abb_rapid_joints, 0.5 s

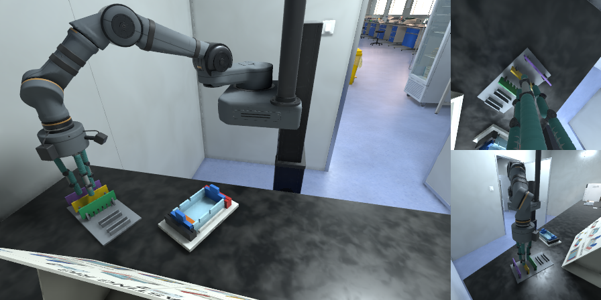R joints -37 -13 60 69 -16 59 -33, 489 451 76, 0 0 -100, 92 -40 0, 30. Torso joints 844. Base. Camera -61 855 505, 24 -83 -51, -97 -25 -4
MoveAbsJ [-36.7,-12.9,60.3,69.4,-15.8,58.7,-32.7], vmax, fine, tool0;
g_MoveTo 29.9;
Set_torso [844.0];
Set_base [0.0,0.0,0.0];

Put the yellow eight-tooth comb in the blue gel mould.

MoveAbsJ [-36.7,-12.9,63.8,68.7,-14.8,55.4,-31.8], vmax, fine, tool0;
